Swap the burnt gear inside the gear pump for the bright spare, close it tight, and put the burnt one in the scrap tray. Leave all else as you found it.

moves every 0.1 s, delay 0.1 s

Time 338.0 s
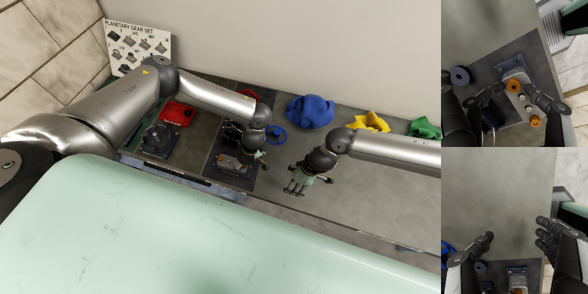C562 R575679301500600499468499405073t500454645i523545647m500545647r477545647e626566266 L525679320500600500432500426032t500526645i523398629m500476647r477397629e460578337 E519562

hold
hold
hold
Lt500497500m500504500
Lt500495500m500505500
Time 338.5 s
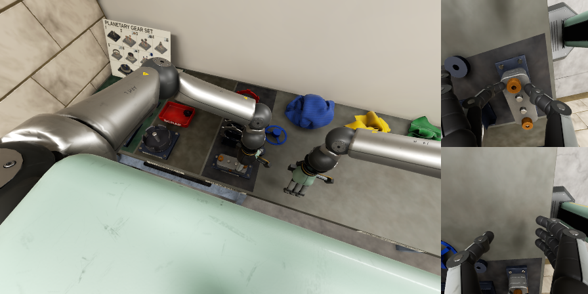C562 R575679301500600499468499405073t500454645i523545647m500545647r477545647e626566266 L524679320500600500437500423032t500526645i523398629m500476647r477397629e460579337 E519562

Lm500505500
Lt500495500m500502500
Lt500495500m500500499
Lt500498499m500505498r500501501
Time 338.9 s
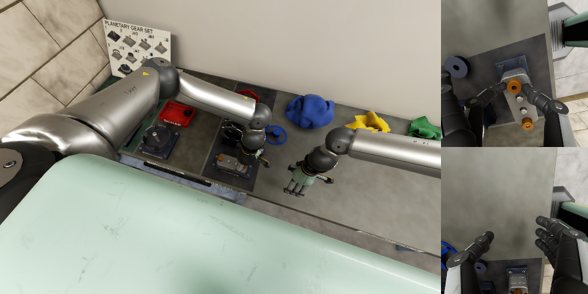C562 R575679301500600499468499405073t500454645i523545647m500545647r477545647e626566266 L524679320500600500437500423024t500521645i523398629m500479647r477397629e460578337 E519562

Lt500496498i500505504m500511496r500505504
Lt500495498i500506505m500513496r500506505
L499499499500506500500i500506505r500506505
L499499499500517500500t500494498i500506505r500506505
L499499499500531500500i500507505r500506505
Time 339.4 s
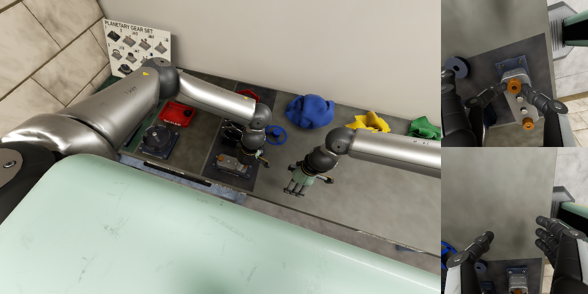C562 R575679301500600499468499405073t500454645i523545647m500545647r477545647e626566266 L524679320500600500434500425021t500520644i523403634m500481646r477402633e460578337 E519562

L498499499500543500500i500507505r500507505e505486503
L498499499500550500500i500507504r500507504
L498499499501552500500i500507504r500505503
L498499498500551500500t500495498i500507504r500506504e506484503
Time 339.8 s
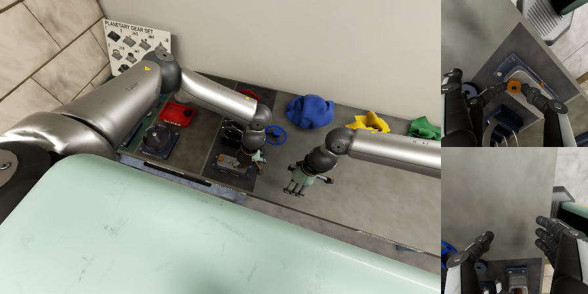C562 R575679301500600499468499405073t500454645i523545647m500545647r477545647e626567266 L525680320500600500401500483021t500519644i523412640m500481646r477412640e463573338 E519562

L498499498500551500500i500507504r500507504
L498499498500553500500i500507503r500505503
L498499498500552500500e509483501
L498499499500551500500
